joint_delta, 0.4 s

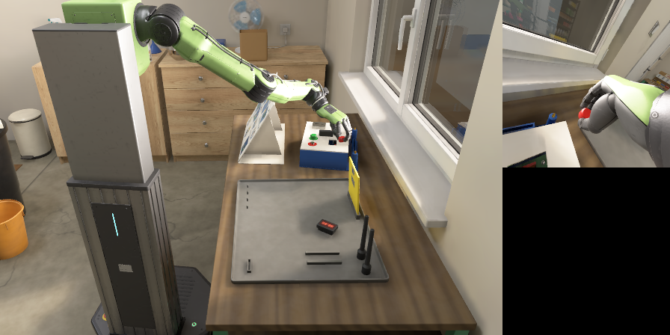R joints 12 51 50 -84 116, 293 -731 153, -4 -29 -96, -69 -69 24, 20, tips 15 29 124, 23 61 125, 6 66 124, -10 43 56. Torso joints 840. Base. Camera -1144 -593 825, 86 13 -49, 14 -99 -2

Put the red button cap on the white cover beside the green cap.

R653443370437532485t502518494i498491497m500493497r500499501 B500500500
